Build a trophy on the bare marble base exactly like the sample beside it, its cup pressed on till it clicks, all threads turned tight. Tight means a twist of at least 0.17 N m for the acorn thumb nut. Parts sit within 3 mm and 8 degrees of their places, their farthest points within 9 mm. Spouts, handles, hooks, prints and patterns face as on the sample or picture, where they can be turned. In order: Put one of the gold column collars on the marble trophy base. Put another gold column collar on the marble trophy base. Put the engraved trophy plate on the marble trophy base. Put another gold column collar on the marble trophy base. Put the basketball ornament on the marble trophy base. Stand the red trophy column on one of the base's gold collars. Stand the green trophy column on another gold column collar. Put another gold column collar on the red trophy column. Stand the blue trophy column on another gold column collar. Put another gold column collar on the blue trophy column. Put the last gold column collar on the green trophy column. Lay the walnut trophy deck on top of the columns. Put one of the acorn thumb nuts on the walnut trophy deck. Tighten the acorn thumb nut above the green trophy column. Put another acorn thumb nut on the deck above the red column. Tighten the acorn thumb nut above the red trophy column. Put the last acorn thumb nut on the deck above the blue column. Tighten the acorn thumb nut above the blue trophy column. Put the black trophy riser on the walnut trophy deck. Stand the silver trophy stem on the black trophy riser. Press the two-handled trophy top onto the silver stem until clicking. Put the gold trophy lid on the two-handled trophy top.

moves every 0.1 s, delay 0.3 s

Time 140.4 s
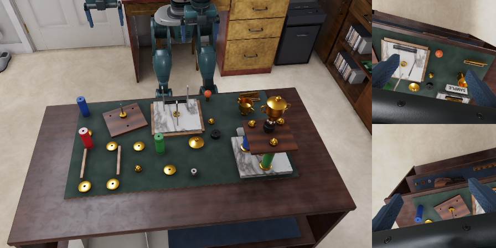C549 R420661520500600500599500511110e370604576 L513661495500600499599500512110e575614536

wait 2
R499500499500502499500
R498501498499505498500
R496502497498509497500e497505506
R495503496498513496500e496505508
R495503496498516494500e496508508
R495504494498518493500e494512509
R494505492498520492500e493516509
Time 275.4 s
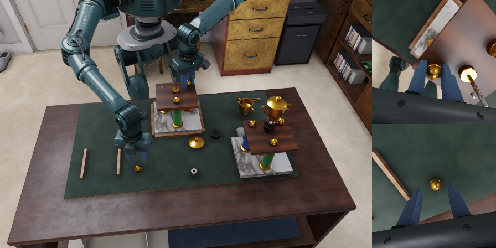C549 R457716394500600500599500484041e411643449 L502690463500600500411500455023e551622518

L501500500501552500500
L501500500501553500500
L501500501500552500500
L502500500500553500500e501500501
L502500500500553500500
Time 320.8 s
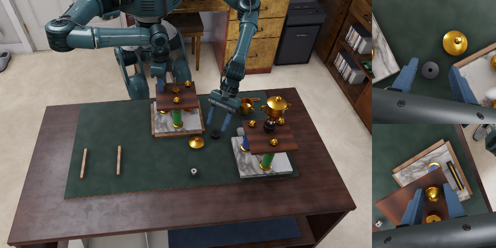C549 R477691461500600500513500599032e404629450 L529714430472585455415500552052e561647525

hold
hold
hold
hold
hold
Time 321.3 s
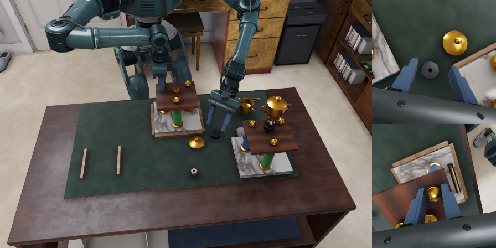C549 R477691461500600500505500600024e404629450 L529714430472585455415500552052e561647525

R500500501500517500500
R500500501500534500500
R500500501500545500500
R500500501500550500500e501497500
R500500501500554499500
R500500501499554499500
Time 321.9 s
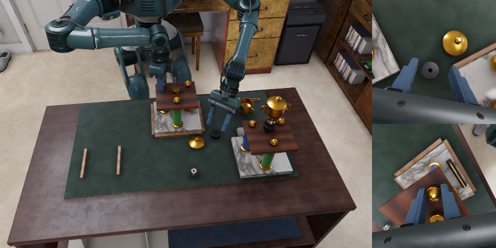C549 R477691461500600500537500593024e404629450 L529714430472585455415500552052e561647525

R500500501499554499500
R500500501500553499500e499498500
R500500501500554499500
R500500501500554499500
R500500501500554499500e500496501
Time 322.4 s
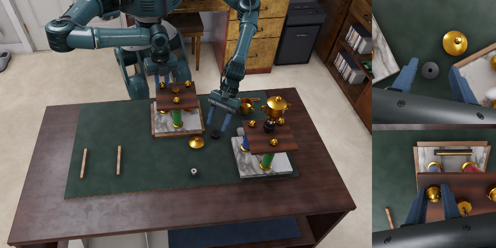C549 R477691461500600500598500521024e404628450 L529714430472585455415500552052e561647525

R500500501500554499500
R500500501499553499500
R500500500499554499500
R500500500499554499500
R500500500499554499500
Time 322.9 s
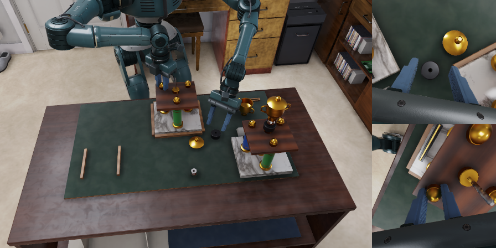C549 R477691461499600500571501430024e404627450 L529714430472585455415500552052e561647525

R500500500499553499500e498497500
R500500500499552499500
R500500500498554499500
R500500500498554499500e500496501
R500500500498553500500
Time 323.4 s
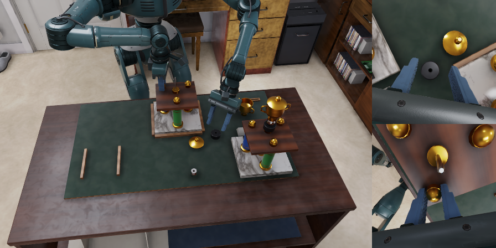C549 R477691461499600501480501402024e404627450 L529714430472585455415500552052e561647525

R500500500499553500500
R500500500499553500500
R500500500499553500500
R500500500499553500500e502495500
R500500500499553500500
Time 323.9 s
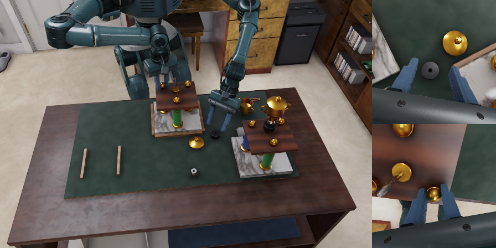C549 R477691461500600501407500464024e404626450 L529714430472585455415500552052e561647525

R500500500499554500500
R500500500500553499500
R500500500500548499500
R500500500500541499500e500495501
R500500500500526500500
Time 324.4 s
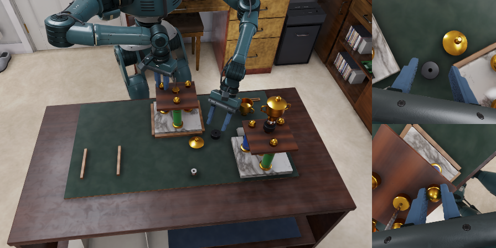C549 R477691461500600500413500549023e405625450 L529714430472585455415500552052e561647525

hold
hold
hold
R499500500500503500510
hold
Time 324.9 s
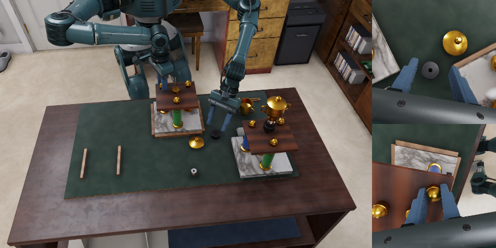C549 R477691461500600500451500587023e405623450 L529714430472585455415500552052e561647525

hold
hold
R501500500500495500500
R501500500500483500500
R500500500500470500500
R500500500500459500500
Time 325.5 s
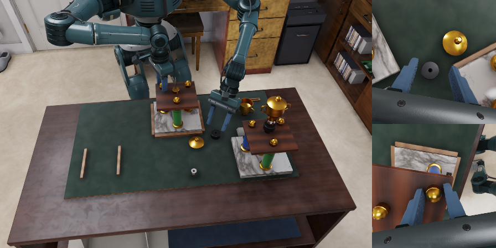C549 R477691461500600500454499589033e404623450 L529714430472585455415500552052e561647525

R500500500500454500500
R500500500500452501500
R500500500500452501500
R500500500501452500500e500499500
R500500500501451500500
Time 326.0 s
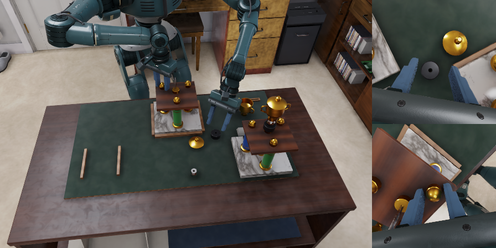C549 R477691461500600500412500548033e404625450 L529714430472585455415500552052e561647525

R500500500500452501500
R500500500500455501500
R500500500500460500500
R499500500500471500500
R500500500500486500500
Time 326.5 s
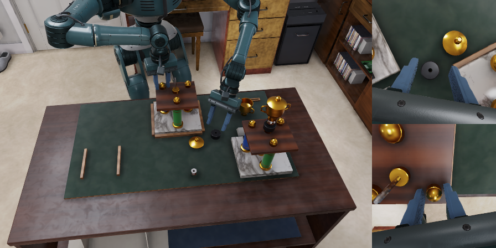C549 R477691461500600500408500461033e404625450 L529714430472585455415500552052e561646525

hold
hold
R500500500500500500479
hold
hold
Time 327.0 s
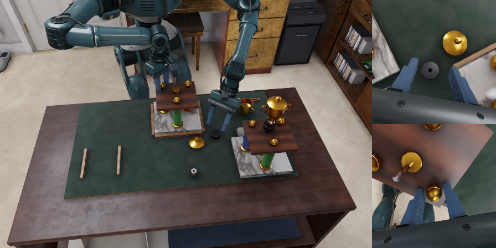C549 R477691461500600500432500426033e404626450 L529714430472585455415500552052e561647525

hold
hold
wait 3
R500500500500515500500
R500500500500530500500
R500500500500540500500e500497500
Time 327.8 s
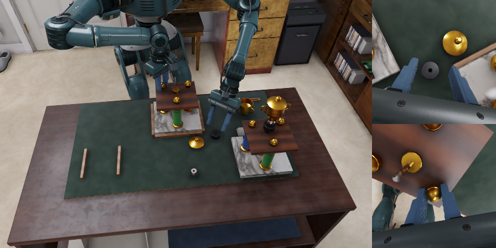C549 R477691461500600500432500426024e404626450 L529714430472585455415500552052e561646525

R500500500499543500500
R500500500499539500500
R500500500500530500500
R500500500500518500500
hold
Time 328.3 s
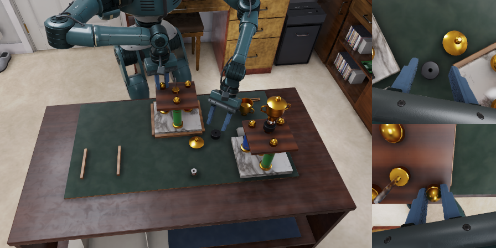C549 R477691461500600500403500475023e404626450 L529714430472585455415500552052e561646525

hold
R500500500500503500510
R500500500500503500508
hold
hold
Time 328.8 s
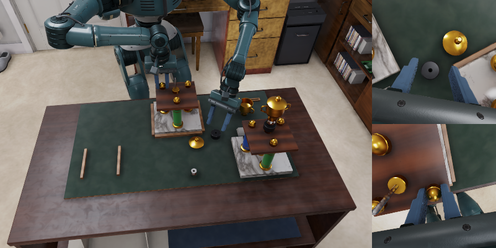C549 R477691461500600500400500494024e404626450 L529714430472585455415500552052e561646525

R500498500
R500489500
R500479499500498500500
R498475497500492500500e497486503
R497475493500484501500
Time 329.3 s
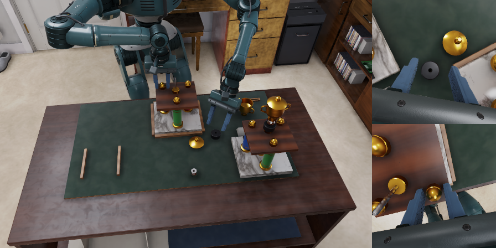C549 R477690461500600500400500496032e404626450 L529714430472585455415500552052e561646525

R496481489500475501500
R495488485500469500500
R494495485500466500500
R494498484500465501506
R494499485500464501500
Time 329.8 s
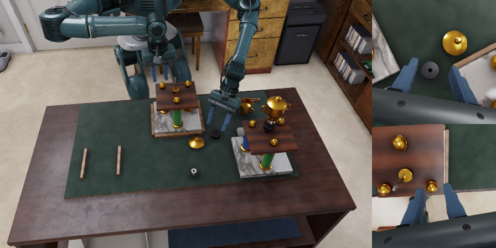C549 R476679457500600500405500468032e402621451 L529714430472585455415500552052e561647525

R494500484501464500500
R494501485501464500500
R496500485500465501500
R498500487499464501500e501500500
R500500489500464500500e501499500
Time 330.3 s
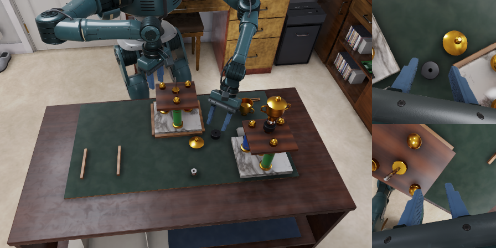C549 R473678449500600501445501416038e399623451 L529714430472585455415500552052e561646525

R503500491501464500500
R506500492500464500500
R509500494500465500500
R511500496500465501500
R513500498500465501500
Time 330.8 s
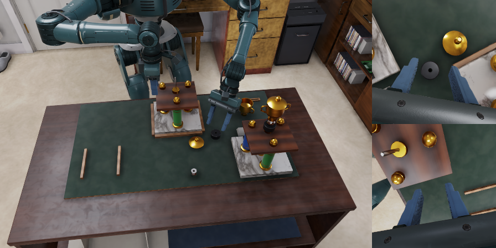C549 R472678443500600500503500400038e399624451 L529714430472585455415500552052e561646525

R515500500500464500500
R516500500500464500500
R517500500500464500500
R517501500501465501500e518499498
R516502500501466501500e516497499
